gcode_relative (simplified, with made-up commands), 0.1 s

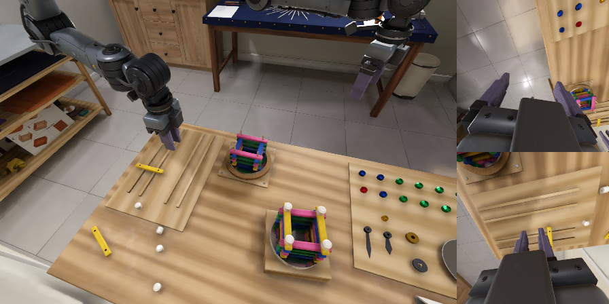R 287 -185 120, 0 1 -100, 46 -89 0, 23. L 594 269 220, 0 0 -100, 0 -100 0, 94. Base. Camera 705 -351 556, -48 44 -76, 70 71 -3

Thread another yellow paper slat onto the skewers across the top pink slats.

T1 G91 G1 X-12.4 Y-19.7 Z-12.3 A-0.2 B-0.3 C0.5 S23.2
